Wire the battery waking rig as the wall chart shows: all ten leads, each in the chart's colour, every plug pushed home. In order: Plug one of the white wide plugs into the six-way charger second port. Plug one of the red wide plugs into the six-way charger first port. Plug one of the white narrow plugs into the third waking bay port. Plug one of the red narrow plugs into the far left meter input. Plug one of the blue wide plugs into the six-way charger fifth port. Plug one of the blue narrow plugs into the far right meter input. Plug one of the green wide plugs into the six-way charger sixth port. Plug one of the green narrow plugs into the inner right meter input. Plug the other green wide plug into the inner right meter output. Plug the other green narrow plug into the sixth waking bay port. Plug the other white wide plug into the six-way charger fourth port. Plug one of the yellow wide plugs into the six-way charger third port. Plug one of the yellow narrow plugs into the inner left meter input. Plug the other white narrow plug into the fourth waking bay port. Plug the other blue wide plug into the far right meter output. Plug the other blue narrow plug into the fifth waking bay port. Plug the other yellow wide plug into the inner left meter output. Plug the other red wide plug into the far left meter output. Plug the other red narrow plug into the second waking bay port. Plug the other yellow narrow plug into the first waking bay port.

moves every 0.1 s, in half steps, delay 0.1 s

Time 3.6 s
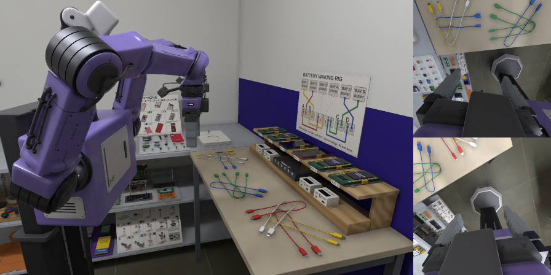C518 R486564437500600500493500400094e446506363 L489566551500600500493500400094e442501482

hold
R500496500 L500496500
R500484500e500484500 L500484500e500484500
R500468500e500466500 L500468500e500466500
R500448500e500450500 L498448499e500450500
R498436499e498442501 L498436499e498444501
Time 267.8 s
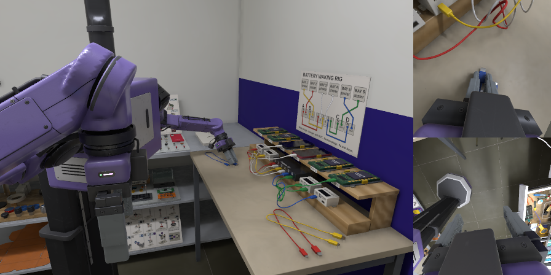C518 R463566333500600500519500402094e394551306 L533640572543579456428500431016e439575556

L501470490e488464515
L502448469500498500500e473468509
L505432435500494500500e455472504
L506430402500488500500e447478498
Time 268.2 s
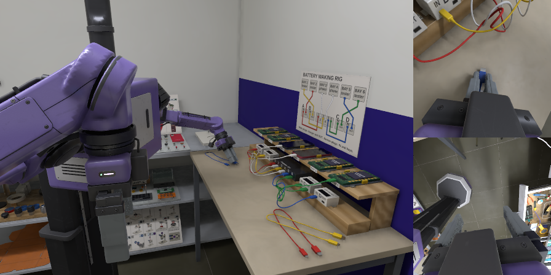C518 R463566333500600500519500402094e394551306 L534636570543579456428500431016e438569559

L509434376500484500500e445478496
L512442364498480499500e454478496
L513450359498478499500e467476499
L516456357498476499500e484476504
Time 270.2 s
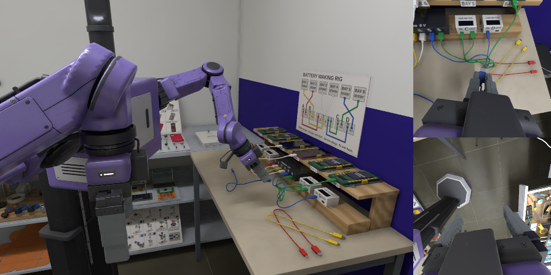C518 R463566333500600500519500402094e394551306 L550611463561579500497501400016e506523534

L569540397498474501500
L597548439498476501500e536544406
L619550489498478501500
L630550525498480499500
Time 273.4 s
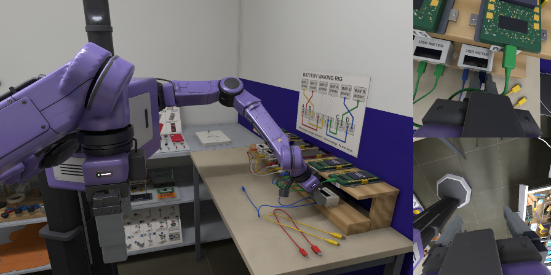C518 R462566333500600500519500402094e394551306 L594627454558580514523500403016e520538502

L519500505
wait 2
L508500502
L500500500
L498500499
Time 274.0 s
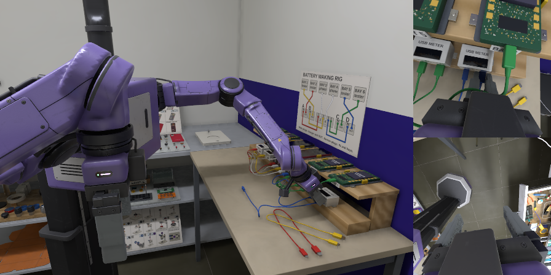C518 R462566333500600500519500402094e394551306 L594627454558580514523500403016e520538502

hold
hold
hold
hold
hold
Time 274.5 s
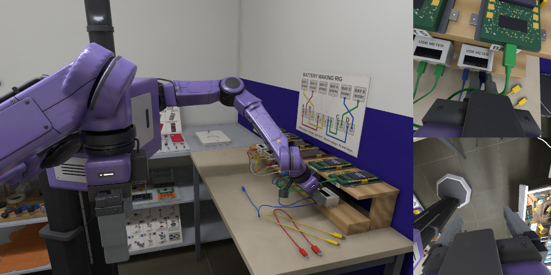C518 R463566333500600500519500402094e394551306 L594627454560579514523500403016e520537503

hold
L496498499
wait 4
L498498499
hold
hold
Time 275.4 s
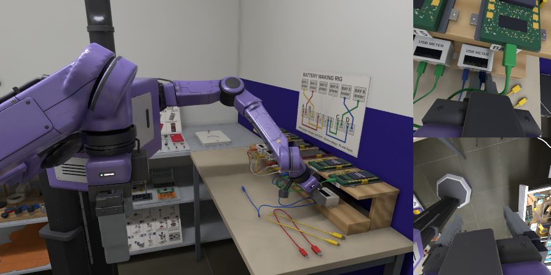C518 R463566333500600500519500402094e394551306 L594627454560579514523500403016e520537503

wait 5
L500500500500500500510
L500500500500500500507
hold
hold
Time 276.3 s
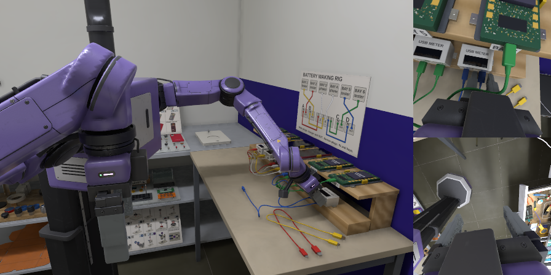C518 R463566333500600500519500402094e394551306 L594627454560579514523500403023e520537502

L496494501
L476474496
L453450489
L420430480499492502500
L395424476499482504503e489436511
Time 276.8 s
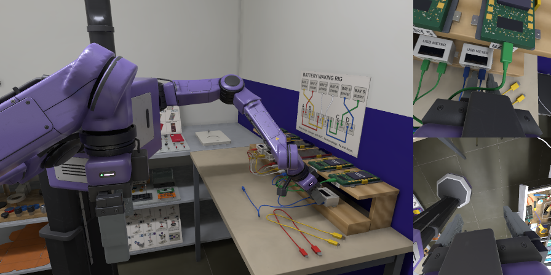C518 R463566333500600500519500402094e394551306 L591624453560579514523500403023e520534504

L375432470498464506500e491438487
L366448474498448508500e493444463
L364464488498434508500e495452451
L369478510497426510500e494456455
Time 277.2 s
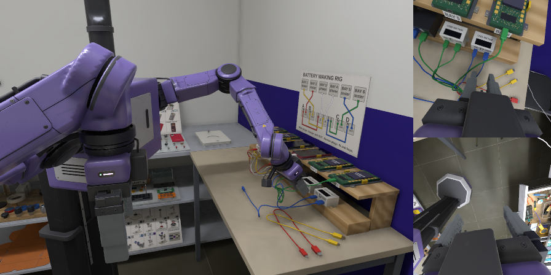C518 R463566333500600500519500402094e394551306 L573613449555580521537499407026e518524504

L385492543497420510500e492462477
L402502571495418509500e481440478
L422512597494416509500e462404457
L439514610494416509500e450388439
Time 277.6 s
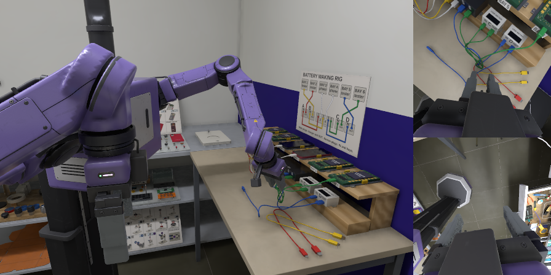C518 R463566333500600500519500402094e394551306 L554610453539584539572500430026e517517499

L453514620492414506500e447398442
L460514624491416504500e456426463
L461516628491418502500e466448489
L462518633491424502500e475464508
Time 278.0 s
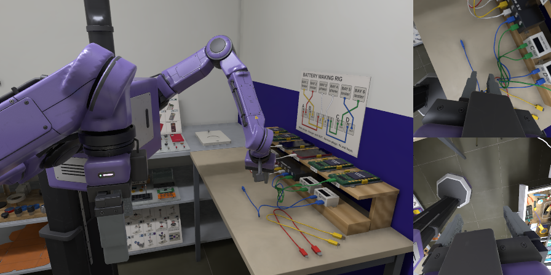C518 R463566333500600500519500402094e394551306 L545613471515586548595500470026e509500491

L461520630491434502500e479472509
L463518621494448500500e481476501
L469514599496466499500e484482491
L475510576e489486487
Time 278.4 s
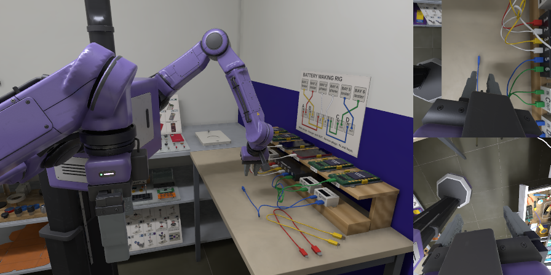C518 R463566334500600500519500402094e394551306 L538616492496589545600501508026e505495491

L486506546e494492490
Le498496493
hold
L499500502
